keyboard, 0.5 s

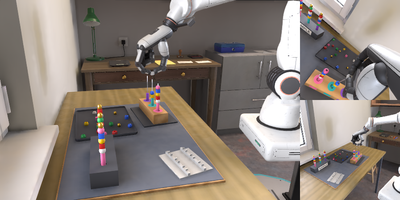R 7 242 1001, 0 100 0, -96 0 -28, 0, tips 24 51 154, 26 81 156, 9 64 89, -14 60 80, -31 60 72. Base. Camera 427, 0 33 94, 100 0 0

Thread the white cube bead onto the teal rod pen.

> d1 f18 s2 x1
